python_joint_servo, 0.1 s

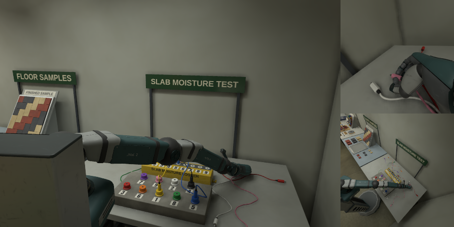R joints 46 98 25 -3 65, 675 -593 3, 79 -4 -62, -5 -100 0, 4, tips 17 32 107, 18 58 109, 6 44 74. Torso joints 729. Base. Camera -420 -315 597, 96 9 -25, 9 -100 0
arm.servo_j([0.811, 1.708, 0.432, -0.058, 1.128])
arm.gripper.move(0.004)
arm.move_thumb(0.017, 0.032, 0.107)
arm.move_index(0.018, 0.058, 0.109)
arm.move_middle(0.006, 0.044, 0.074)
torso.move(0.729)
base.move(0.000, 0.000, 0.000)

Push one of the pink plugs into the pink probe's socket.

arm.servo_j([0.811, 1.710, 0.428, -0.056, 1.130])
arm.gripper.move(0.002)
arm.move_thumb(0.018, 0.033, 0.106)
arm.move_index(0.019, 0.055, 0.107)
arm.move_middle(0.006, 0.044, 0.073)
